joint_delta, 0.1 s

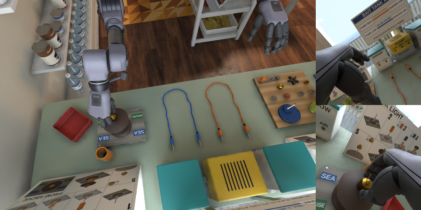R joints 6 5 95 -6 -66 19, 517 -328 151, 0 2 -100, 95 -30 -1, 29, tips 15 25 124, 22 69 125, 5 69 125, -11 40 66, -27 38 59. L joints -25 4 137 5 -52 5, 395 265 267, 38 -9 -92, -92 -2 -38, 96, tips 15 12 123, 26 -105 124, 5 -106 125, -16 -106 122, -40 -102 103. Torso joints 761. Base. Camera 779 -176 740, -42 5 -91, 19 98 -4

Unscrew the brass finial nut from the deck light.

R538428424268442793501t500500500i500500500m500500500r500500500l501500499 L500500500501500500500 B500500500
